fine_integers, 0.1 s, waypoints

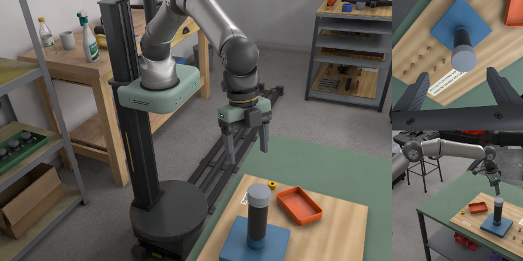R 581 -462 322, 16 -13 -98, 62 78 0, 78. Base. Camera 780 -1072 801, -40 74 -54, 89 45 -5
58070,-46222,32204,9731,27785,-1084,7800,0,0,0

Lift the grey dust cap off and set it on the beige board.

60927,-47076,27086,9856,27611,-1024,7800,2,-10,0
